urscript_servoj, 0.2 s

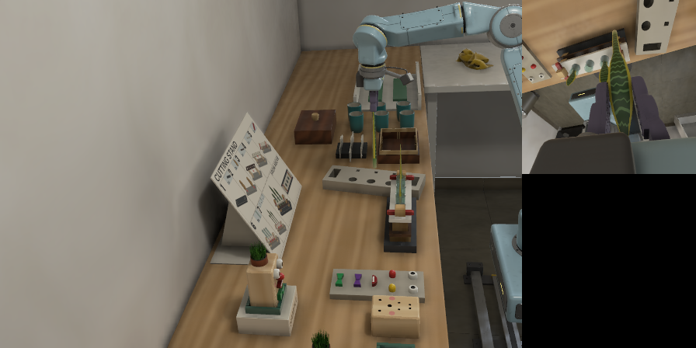R joints 62 22 62 87 -50 99 -24, 498 -144 329, 1 0 -100, -10 -99 0, 23. Torso joints 496. Camera 439 1421 959, 22 -86 -46, -98 -19 -11
servoj([1.0797, 0.3875, 1.0782, 1.5154, -0.8713, 1.7211, -0.4127])
rq_move(172)
set_torso([0.496])

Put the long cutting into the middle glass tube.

servoj([1.1539, 0.2669, 1.1509, 1.6070, -0.7590, 1.7046, -0.4246])
rq_move(174)
